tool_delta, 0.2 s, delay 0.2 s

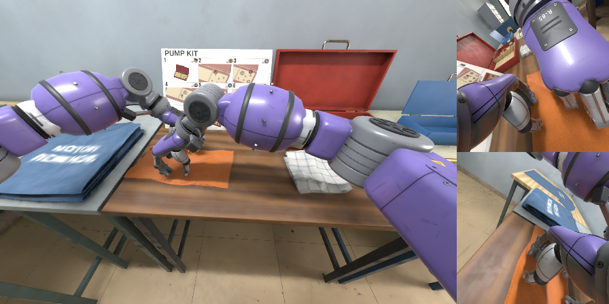R -146 323 283, 1 100 -1, -99 1 16, 34, tips 15 22 124, 24 72 125, 6 71 125, -10 40 66. L -130 323 389, 0 100 0, -100 0 -8, 34, tips 15 -22 124, 24 -71 125, 6 -72 125, -10 -41 66. Base. Head 3 41. Camera 1152, 0 66 75, 100 0 0

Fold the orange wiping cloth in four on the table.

R499500510500500501501t500500500i500500500m500500500r500500500 L500500508500500500501t500500500i500500500m500501499r500500500 B500500500
